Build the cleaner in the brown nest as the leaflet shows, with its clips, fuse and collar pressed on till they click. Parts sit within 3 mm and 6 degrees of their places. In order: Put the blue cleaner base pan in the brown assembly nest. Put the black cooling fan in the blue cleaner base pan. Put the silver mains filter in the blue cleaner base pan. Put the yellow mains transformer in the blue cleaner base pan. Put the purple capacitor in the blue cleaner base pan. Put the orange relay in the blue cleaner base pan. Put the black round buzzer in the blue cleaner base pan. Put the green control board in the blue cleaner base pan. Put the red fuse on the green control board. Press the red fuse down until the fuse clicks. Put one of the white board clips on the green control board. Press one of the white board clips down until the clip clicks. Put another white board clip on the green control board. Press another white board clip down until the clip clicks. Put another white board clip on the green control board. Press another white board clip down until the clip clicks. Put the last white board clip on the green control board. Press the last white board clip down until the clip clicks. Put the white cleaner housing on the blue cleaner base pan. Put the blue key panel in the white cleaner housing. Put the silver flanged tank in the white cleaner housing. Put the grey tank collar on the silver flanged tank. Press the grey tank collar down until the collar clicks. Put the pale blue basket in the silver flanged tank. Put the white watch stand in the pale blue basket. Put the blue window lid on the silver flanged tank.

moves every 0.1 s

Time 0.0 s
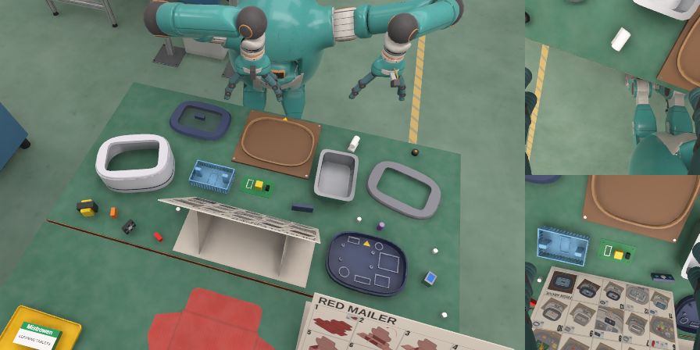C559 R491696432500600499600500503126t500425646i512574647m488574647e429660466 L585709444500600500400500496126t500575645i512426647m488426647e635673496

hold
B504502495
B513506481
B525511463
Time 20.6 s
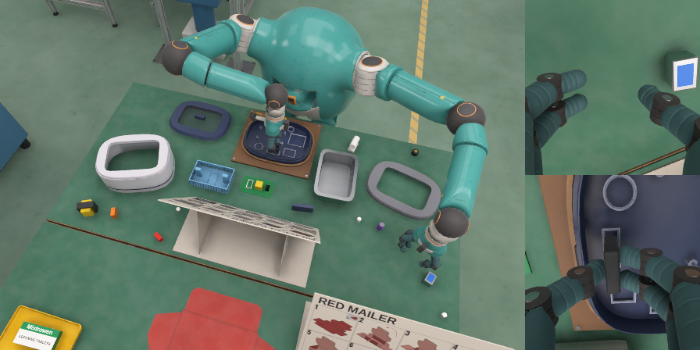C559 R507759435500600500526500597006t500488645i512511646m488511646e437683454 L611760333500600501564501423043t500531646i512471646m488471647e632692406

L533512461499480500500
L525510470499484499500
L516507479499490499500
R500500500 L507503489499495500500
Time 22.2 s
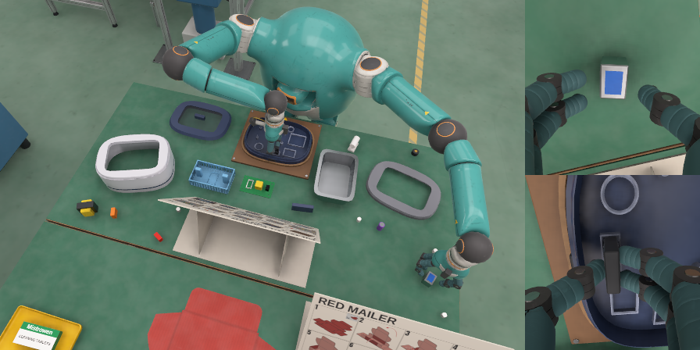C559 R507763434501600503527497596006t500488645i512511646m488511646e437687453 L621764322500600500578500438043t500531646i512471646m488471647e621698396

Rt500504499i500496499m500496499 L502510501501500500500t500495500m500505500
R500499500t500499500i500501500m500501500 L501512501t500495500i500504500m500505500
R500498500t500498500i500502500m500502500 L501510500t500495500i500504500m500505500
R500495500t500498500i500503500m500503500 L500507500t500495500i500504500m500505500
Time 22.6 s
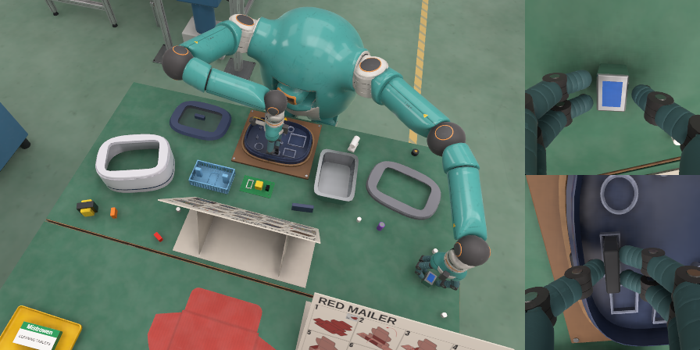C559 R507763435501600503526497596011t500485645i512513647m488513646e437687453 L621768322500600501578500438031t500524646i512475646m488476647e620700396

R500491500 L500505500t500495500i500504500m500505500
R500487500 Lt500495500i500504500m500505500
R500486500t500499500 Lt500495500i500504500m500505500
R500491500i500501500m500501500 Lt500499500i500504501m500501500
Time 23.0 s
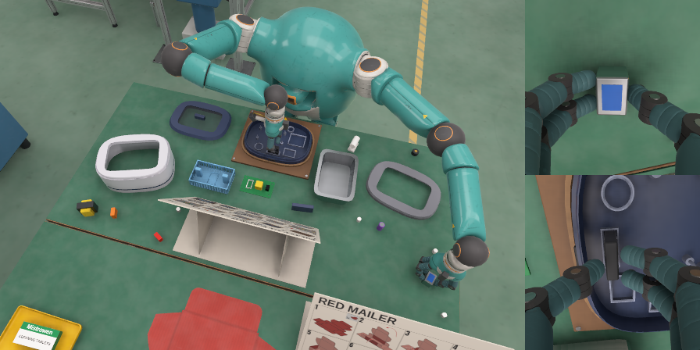C559 R507758435501600503527497596013t500485645i512515647m488515647e437684454 L621769322500600501578500438024t500520646i512479646m488480647e620701396

Rt500499500 Lt500499499i500499500
Rt500499500 Lt500491497i500505499m500506498
Lt500484494i500510496m500512496
Rt500499500 Lt500480492i500515495m500516494
Lm500516494
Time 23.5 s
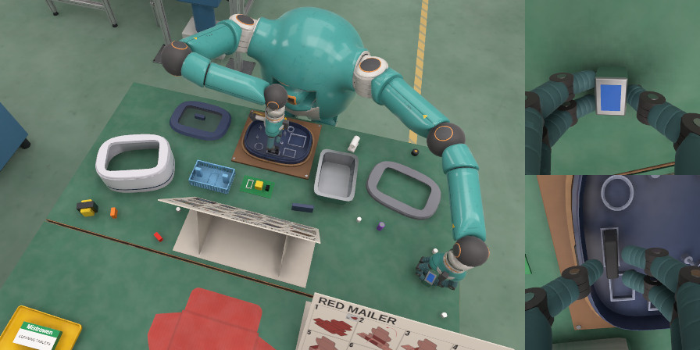C559 R507757435501600503527497596015t500483645i512516647m488516647e437684454 L621769322500600501578500438021t500518645i512480646m488481647e620701396

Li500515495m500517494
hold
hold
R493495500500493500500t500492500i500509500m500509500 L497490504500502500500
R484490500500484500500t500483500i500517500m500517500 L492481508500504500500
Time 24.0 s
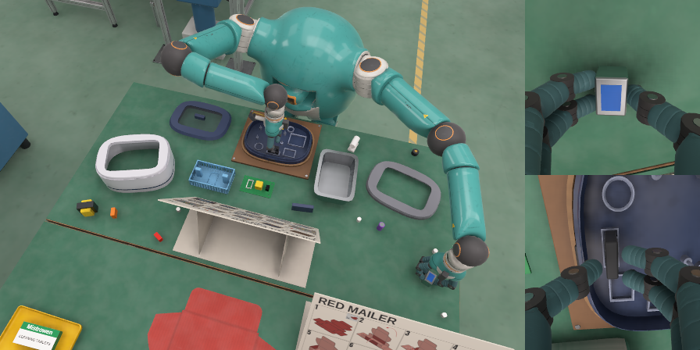C559 R506757434501600503523497597018t500482646i512517647m488517647e436684455 L621768323500600501578501437020t500518645i512480646m488481647e621700396

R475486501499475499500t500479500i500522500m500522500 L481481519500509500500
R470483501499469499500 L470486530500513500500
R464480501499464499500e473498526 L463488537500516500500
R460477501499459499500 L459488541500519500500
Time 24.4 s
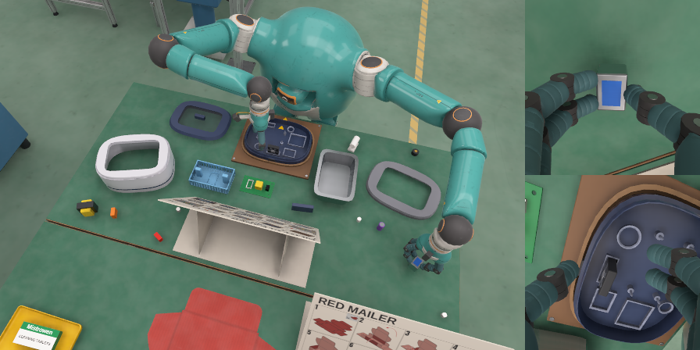C559 R494749435501600502479498598058t500462646i512537647m488537647e425684464 L609761334500600500565500424013t500514644i512483645m488484646e631693405

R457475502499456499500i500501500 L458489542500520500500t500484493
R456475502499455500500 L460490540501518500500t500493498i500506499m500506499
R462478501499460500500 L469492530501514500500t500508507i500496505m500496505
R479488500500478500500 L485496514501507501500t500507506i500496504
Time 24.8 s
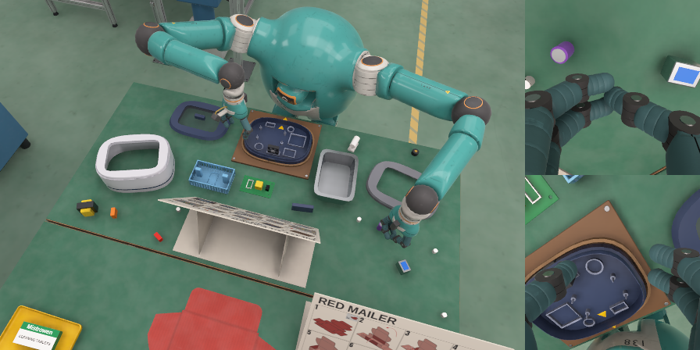C559 R475739435501600500425500566060t500461646i512538647m488538647e413685477 L593756350501600499544499410000t500503641i512493644m488494644e637690410

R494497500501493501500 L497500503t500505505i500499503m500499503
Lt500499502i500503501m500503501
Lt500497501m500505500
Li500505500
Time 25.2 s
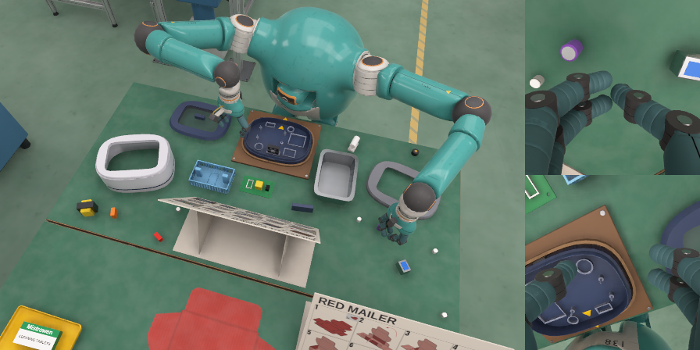C559 R474738435500600501421499561060t500461646i512538647m488538647e413685478 L592756351500600500542500409000t500507646i512492647m488493647e637690410

R499499500500499500500 L500500500500499500500t500498499i500502499m500502499
R492495500500491500500 L503502496500491500500t500504500i500496500m500496500
R483491501499483500500 L506504491500481500500t500515500i500485500m500485500
R479489501499480499500 L508505485500469500500t500523500i500478500m500477500
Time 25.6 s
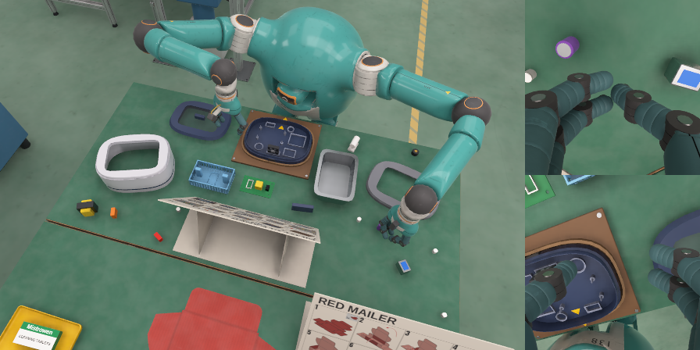C559 R471736435500600501416499554060t500461646i512538647m488538647e411686481 L593757349500600500551500414000t500507645i512492646m488493647e636691409

R481490500500481499500 L511507480500458500500t500521500i500481500m500479500
R488493500500488500500 L514509476500451500500
R496498500 L514509475500450499500i500494500m500494500
L514509476500451499500e486501489
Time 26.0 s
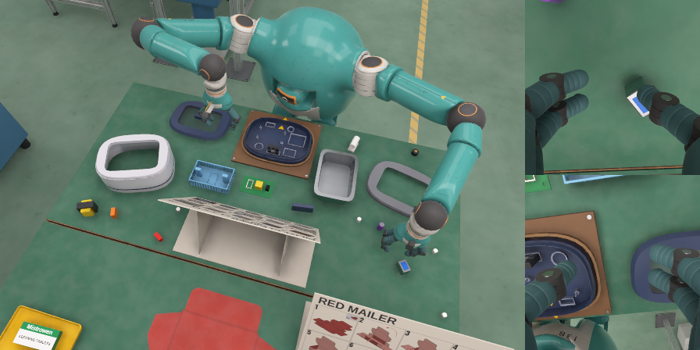C559 R465733436500600500406500534060t500461646i512538647m488538647e409686484 L599761339500600500596500470042t500530646i512472647m488471647e632692405

R500500500500500500500 L513508478500454500500e487502490
R500500500 L510506483499464500500e490502492
L507505489500474500500
L504502494500486500500
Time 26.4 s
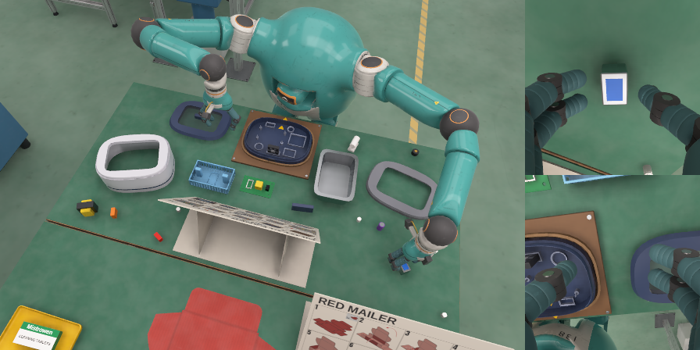C559 R465733436500600500406500534060t500461646i512538647m488538647e409687484 L603763332500600500598500521043t500531646i512471647m488471647e627693401

hold
hold
L500505500t500496500i500503500m500504500
L501510499499499499500t500495500i500505500m500505500
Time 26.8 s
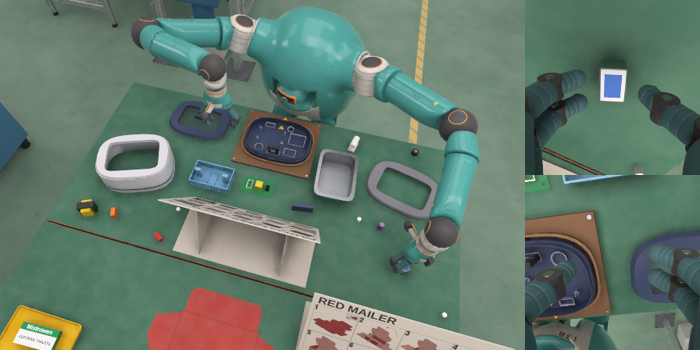C559 R465733436500600500406500534060t500461646i512538647m488538647e409686484 L604764331500600500596500529042t500530646i512471647m488471647e627694401

L501512499t500495500m500505500
L500510499500500500500t500495500i500505500m500505500
L500508500t500495500i500505500m500505500
L500505500t500495500i500505500m500505500
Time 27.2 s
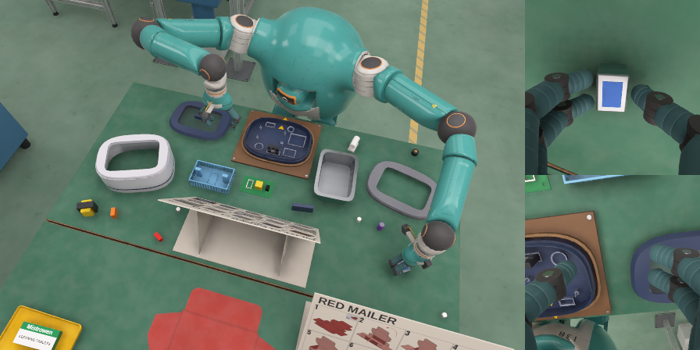C559 R465733436500600500406500534060t500461646i512538647m488538647e409687484 L604769331500600500595500530030t500524646i512477647m488477647e626695400

L500502500t500495500i500505500m500505500
Lt500495500i500505500m500505500
Lt500499500i500505500m500501500
Lt500495498i500503499m500504499
